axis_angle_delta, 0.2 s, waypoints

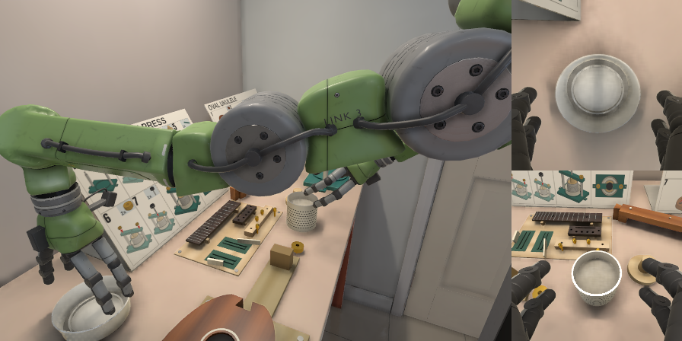R 353 -111 118, 78 6 -62, 8 -100 0, 100, tips 18 -59 147, 18 58 146, -18 58 146, -18 -58 146. L 637 320 76, -1 0 -100, -100 0 1, 126, tips 18 74 147, 18 -74 147, -18 -74 147, -18 74 147. Base. Camera 219 531 440, 39 -83 -40, -91 -42 -1

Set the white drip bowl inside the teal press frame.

right position: 0.0 0.0 -0.1; rotation: 0.22 0.90 -0.37 0.2; gripper: 10.1; thumb: 0.0 0.0 0.0; index: 0.0 0.0 0.0; middle: 0.0 0.0 0.0; ring: 0.0 0.0 0.0
left position: 0.0 0.1 0.0; rotation: 0.20 -0.87 0.45 0.2
